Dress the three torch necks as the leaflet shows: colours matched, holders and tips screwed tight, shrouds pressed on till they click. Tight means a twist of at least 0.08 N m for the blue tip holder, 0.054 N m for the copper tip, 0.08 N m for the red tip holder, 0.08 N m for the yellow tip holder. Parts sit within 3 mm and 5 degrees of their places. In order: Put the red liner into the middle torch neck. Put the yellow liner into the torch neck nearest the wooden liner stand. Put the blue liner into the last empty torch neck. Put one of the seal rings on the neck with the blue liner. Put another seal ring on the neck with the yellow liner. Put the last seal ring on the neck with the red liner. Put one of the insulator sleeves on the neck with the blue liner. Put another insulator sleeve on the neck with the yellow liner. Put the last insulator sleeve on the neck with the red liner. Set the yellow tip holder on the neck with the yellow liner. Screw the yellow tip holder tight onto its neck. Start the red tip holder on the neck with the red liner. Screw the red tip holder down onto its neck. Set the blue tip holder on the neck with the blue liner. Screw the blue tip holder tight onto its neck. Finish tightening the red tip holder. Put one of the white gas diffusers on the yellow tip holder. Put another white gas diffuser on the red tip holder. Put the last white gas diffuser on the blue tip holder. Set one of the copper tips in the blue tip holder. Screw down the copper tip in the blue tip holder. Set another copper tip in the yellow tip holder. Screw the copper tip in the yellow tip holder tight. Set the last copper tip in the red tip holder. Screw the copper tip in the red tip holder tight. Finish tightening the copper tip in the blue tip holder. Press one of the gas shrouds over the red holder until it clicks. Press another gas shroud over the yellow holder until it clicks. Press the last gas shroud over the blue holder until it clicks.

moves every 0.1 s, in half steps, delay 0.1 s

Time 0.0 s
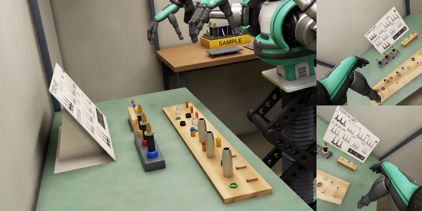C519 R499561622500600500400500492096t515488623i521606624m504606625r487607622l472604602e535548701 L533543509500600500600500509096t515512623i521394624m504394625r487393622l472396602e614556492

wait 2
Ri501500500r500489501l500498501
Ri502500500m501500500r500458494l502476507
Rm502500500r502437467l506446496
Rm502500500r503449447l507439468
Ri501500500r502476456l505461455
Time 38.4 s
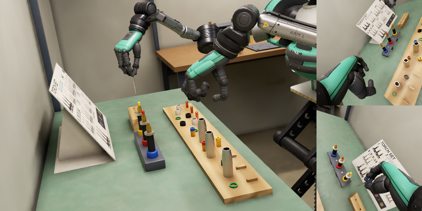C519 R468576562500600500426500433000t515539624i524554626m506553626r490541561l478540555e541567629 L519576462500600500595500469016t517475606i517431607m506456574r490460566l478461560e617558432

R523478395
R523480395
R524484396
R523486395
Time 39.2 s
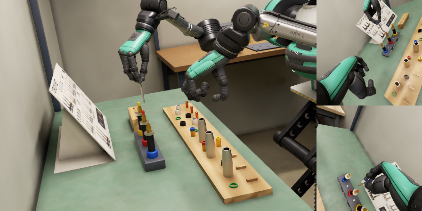C519 R477571518500600500426500433000t515539624i524554626m506553626r490541561l478540555e539559598 L519576462500600500595500469016t517475606i517431607m506456574r490460566l478461560e617558432

R515544437e510504463
R509536460e504500482
R503520482e501496496
Re499494502
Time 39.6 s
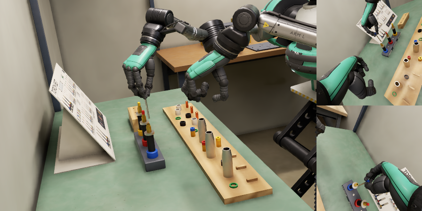C519 R479579506500600500426500433000t515539624i524554626m506553626r490541561l478540555e542559589 L519576462500600500595500469016t517475606i517431607m506456574r490460566l478461560e617558432

hold
R502500501
hold
hold
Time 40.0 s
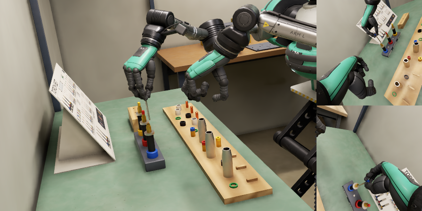C519 R480580505499600500426499433000t515539624i524554626m506553626r490541561l478540555e542558589 L519576462500600500595500469016t517475606i517431607m506456574r490460566l478461560e617558432

R499500502
hold
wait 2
R498502499496500505500
R497504501495500509500
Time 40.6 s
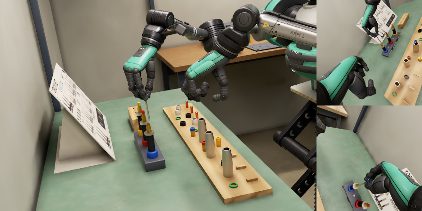C519 R480580505499600500426499433000t515539624i524554626m506553626r490541561l478540555e542558589 L519576462500600500595500469016t517475606i517431607m506456574r490460566l478461560e617558432

R499506502495500507500
R500504500
hold
R500500500
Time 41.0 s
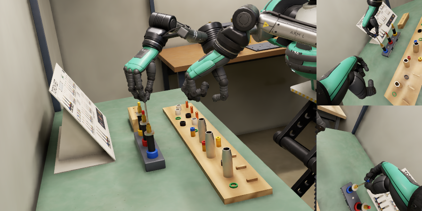C519 R479581505495600497426494433000t515539624i524554626m506553626r490541561l478540555e541561592 L519576462500600500595500469016t517475606i517431607m506456574r490460566l478461560e617558432

Rt502506499i499495499m500498500l501500499
hold
hold
Rt499507498i499496498m500496498
hold
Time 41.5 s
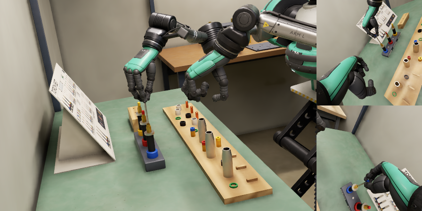C519 R479581505495600497426494433000t516539625i524554626m507553626r490541561l479540555e541561592 L519576462500600500595500469016t517475606i517431607m506456574r490460566l478461560e617558432

R502502501
hold
R500504500
R500504500
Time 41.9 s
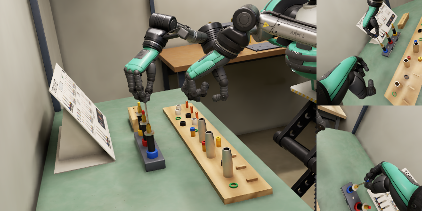C519 R479581505495600497426494433000t515539625i524554626m507553626r490541561l479540555e541561592 L519576462500600500595500469016t517475606i517431607m506456574r490460566l478461560e617558432

R500506500
R500506500
R502506501
R502508501
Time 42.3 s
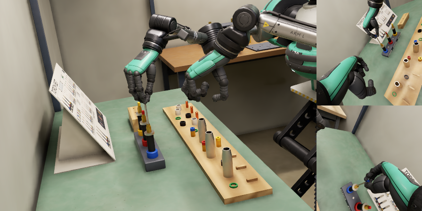C519 R479582505495600497426494433000t515539625i524554626m507552626r490541561l479540555e541562592 L519576462500600500595500469016t517475606i517431607m506456574r490460566l478461560e617558432

hold
R498506499500500500500
hold
R500506500
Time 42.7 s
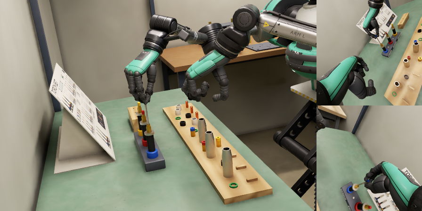C519 R479582505495600496426494433000t515539625i524554626m507552626r490541561l479540555e541562592 L519576462500600500595500469016t517475606i517431607m506456574r490460566l478461560e617558432

hold
R500500500
R500494500
R500490500
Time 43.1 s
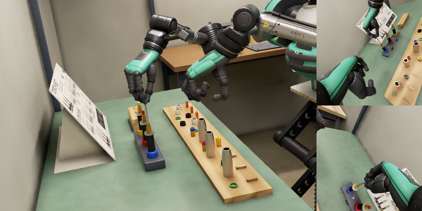C519 R479582505495600497426494433000t515539625i524554626m507552626r490541561l479540555e541562592 L519576462500600500595500469016t517475606i517431607m506456574r490460566l478461560e617558432

R500486500
hold
R502494501
hold
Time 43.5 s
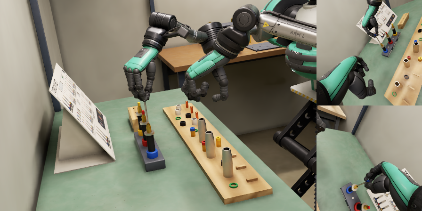C519 R479580505495600497426494433000t515539625i524554626m507552626r490541561l479540555e541561592 L519576462500600500595500469016t517475606i517431607m506456574r490460566l478461560e617558432

hold
hold
R501504498504500501500
R501508498506500502500
R501508498
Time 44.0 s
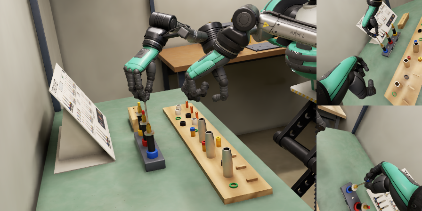C519 R479581505494600498426495432000t515539625i524554626m507552626r490541561l479540555e541561591 L519576462500600500595500469016t517475606i517431607m506456574r490460566l478461560e617558432

R500506500
R502506501
R502506501
R500506500
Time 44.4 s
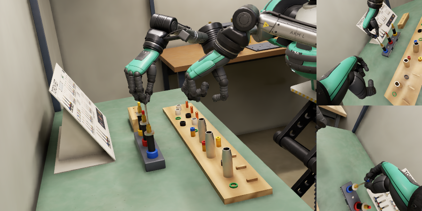C519 R479582505494600499426495432000t515539625i524554626m507552626r490541561l479540555e541561591 L519576462500600500595500469016t517475606i517431607m506456574r490460566l478461560e617558432

R500504500
hold
hold
hold
R499508502
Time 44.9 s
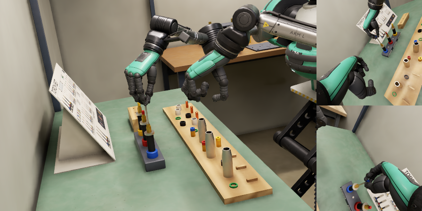C519 R479583505494600499426495432000t515539625i524554626m507552626r490541561l479540555e541562591 L519576462500600500595500469016t517475606i517431607m506456574r490460566l478461560e617558432

R500520500
R500538500
R500548500
R500554500
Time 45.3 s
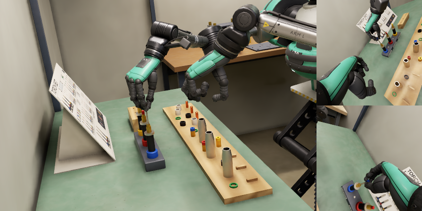C519 R479589505494600499426495432000t515539625i524554626m507552626r490541561l479540555e541564592 L519576462500600500595500469016t517475606i517431607m506456574r490460566l478461560e617558432

R502554501
R502540501
R502524501i499497499m499498499
R500510500500504500500t500503498i499499499m499500499r500500501l500500501
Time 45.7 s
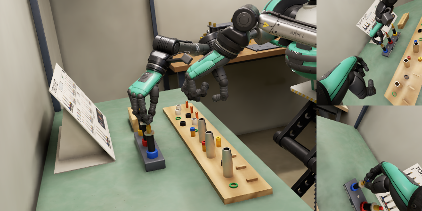C519 R479599505494600499426495432000t515539625i524554626m507552626r490541561l479540555e542570593 L519576462500600500595500469016t517475606i517431607m506456574r490460566l478461560e617558432

R500502500500508500500t500497500i500504500m500506500r500500502l500500502
R500500500t500493500i501508500m500509500
Rt500492500i500507500m500509500r500500502l500500502
Rt500495500r500500502l500500502
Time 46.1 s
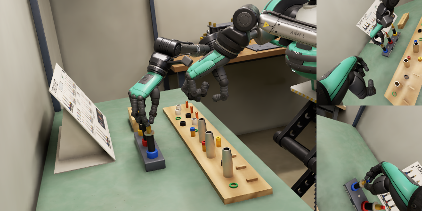C519 R479599505494600499424495435009t515535625i525559625m506559625r490541563l479540557e542570593 L519576462500600500595500469016t517475606i517431607m506456574r490460566l478461560e617558432

Rm500502500
Rr500500502
Rl500499501
hold
Rr500499501
R502498501l501500501
hold
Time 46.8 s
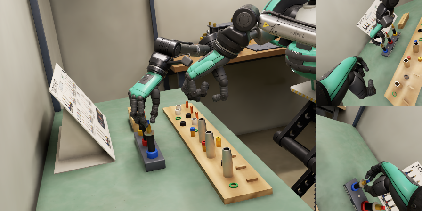C519 R479599505494600499424495435016t515532625i524562625m506562625r490540566l478539559e542570593 L519576462500600500595500469016t517475606i517431607m506456574r490460566l478461560e617558432

hold
hold
R500484500 L504512500
R500468504 L508530497
R503456520e490480520 L515558493
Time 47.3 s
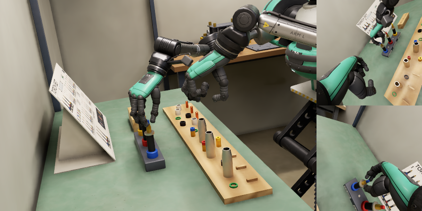C519 R479598505494600499424495435016t515532625i524562625m506562625r491540566l479539560e542570593 L520577462500600500595500469016t517475606i517431607m506456574r490460566l478461560e618558432

R505456543 L524580492
R507462573501500498500 L532594489
R507472595 L535596487499498502500
R509484606 L533598487
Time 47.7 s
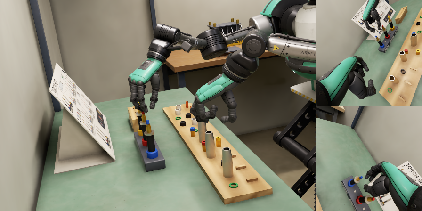C519 R480590513494600499424495435015t515532625i524562625m506562625r491540566l479539560e540568601 L524592460500600500595500469016t517475606i517431607m506456574r490460566l478461560e626560431

R510488609501498496500 L530600490
R510494609e509510595 L521600491
R508496608501498496500 L515596495
R510498611 L507574498
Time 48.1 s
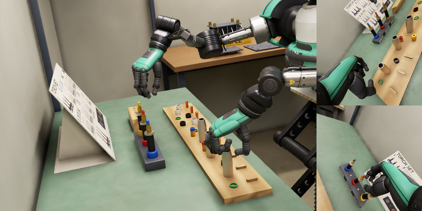C519 R482587536495600499424496435015t515532625i524562625m506562625r491540566l479539560e540571621 L530613457500600500595500470016t517475606i517431607m506456574r490460566l478461560e634561430

R510498611500498496500 L504546500
R510498609 L502520501
R510498609 L500506500
R510498609501498496500 L500502500
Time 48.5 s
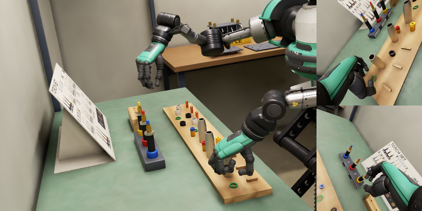C519 R485587558497600499425497434015t515532625i524562625m506562625r491540566l479539560e546573639 L531624457500600500595500470016t517475606i517431607m506456574r490460566l478461560e634562430

R510498609
R510498609e549488574
R510500609501500496500e552484571
R508498608e551482562
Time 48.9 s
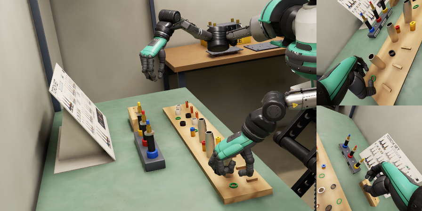C519 R487586581498600500426498433015t515532625i524562625m506562625r491540566l479539560e555573656 L531625457500600500595500470016t517475606i517431607m506456574r490460566l478461560e634563430

R507498599501498498500
R506498575501498498500
R505500549
R502500524
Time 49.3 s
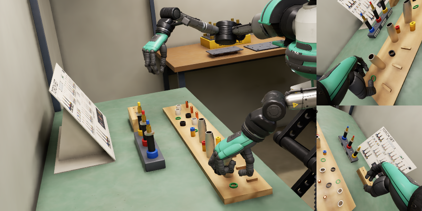C519 R489586601499600500426499433015t515532625i524562625m506562625r491540566l479539560e566570667 L531625457500600500595500470016t517475606i517431607m506456574r490460566l478461560e634562430

hold
hold
hold
Rt500499500i500502501m500499500
Rt500490502i499513503m499492494
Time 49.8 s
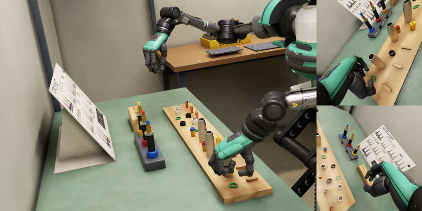C519 R489586604500600500426500433015t515532625i524562625m506562625r491540566l479539560e567569668 L531625457500600500595500470016t517475606i517431607m506456574r490460566l478461560e634562430

Rt500474502i497527502m499482476
Rt500465500i494535499m500481459
Rt500466497i495530496m501491460
Ri494517496m501499477
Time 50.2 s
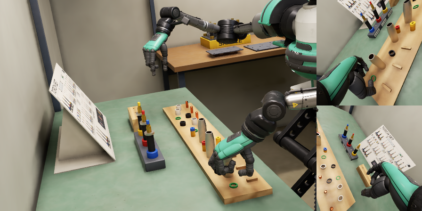C519 R489586604500600500426500433042t515509627i521588628m505544601r491540566l479539560e567569668 L531625457500600500595500470016t517475606i517431607m506456574r490460566l478461560e634562430

Rm501500492
Rm500501496
hold
Rm500501497
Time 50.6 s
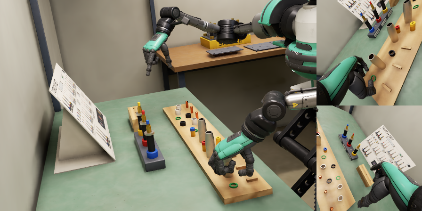C519 R489586604500600500426500433070t515488623i516605624m506542577r491540566l479539560e567569668 L531625457500600500595500470016t517475606i517431607m506456574r490460566l478461560e634562430

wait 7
L500500500
L501508498t500499500i500501500r500500499
L499520497t500496499i500503499m500500498r500500497l501500498
L499530497t500499500i500501500m500500501r500500499l501500500
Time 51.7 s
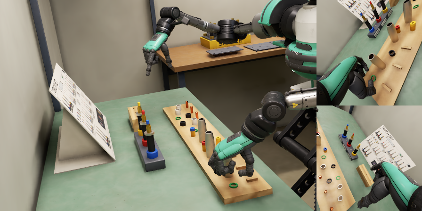C519 R489586604500600500426500433071t515488623i515605624m506543574r491540566l479539560e567569668 L531625457500600500595500470016t517475606i517431607m506456574r490460566l478461560e634563430

L499532497501502498500t500497499i500502499m500500499r500500499l500500499
L501524498t500501501i500500501m500500501r500500502l500500501
L501512498500500500500r500500501
hold
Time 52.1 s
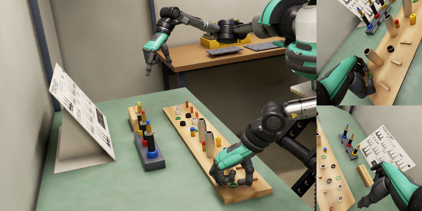C519 R489586604500600500426500433071t515488623i515605624m506543574r491540566l479539560e567569668 L530631456501600500595499469012t517472606i517433607m506457573r490460565l479461559e633564430

L500500500t500501500
hold
Lt500495499i500505500
Lt500495500
Li500505500
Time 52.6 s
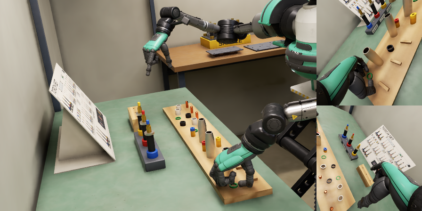C519 R489586604500600500426500433071t515488623i515605624m506543574r491540566l479539560e567569668 L530632456500600500595500470013t517473606i517434608m506457574r490460566l479461560e633564431

Li500505500
Lt500502500i500501500
Lt500500498i500502498m500500499r500500499l500500499
Lt501498498i501502498m500500497r500500497l500500497
